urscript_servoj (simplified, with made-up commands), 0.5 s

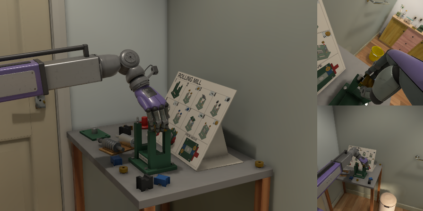R joints -4 95 146 146 78 -93, 756 -50 156, 21 7 -98, 23 -97 -2, 24, tips 16 23 122, 22 62 123, 3 61 123, -12 59 120, -28 59 108. Torso joints 618. Base. Camera 265 -1267 555, 36 90 -25, 93 -37 -1
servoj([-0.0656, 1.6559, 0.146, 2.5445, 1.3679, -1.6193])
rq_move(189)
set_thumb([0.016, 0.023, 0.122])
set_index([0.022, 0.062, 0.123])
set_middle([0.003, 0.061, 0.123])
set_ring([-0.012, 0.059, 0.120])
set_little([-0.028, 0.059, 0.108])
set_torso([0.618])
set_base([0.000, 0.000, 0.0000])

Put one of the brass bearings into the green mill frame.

servoj([-0.0648, 1.5973, 0.144, 2.5367, 1.3197, -1.5843])
rq_move(230)
set_thumb([0.017, 0.043, 0.117])
set_index([0.020, 0.053, 0.121])
set_middle([0.004, 0.055, 0.121])
set_ring([-0.013, 0.057, 0.119])
set_base([0.000, 0.000, -0.0001])
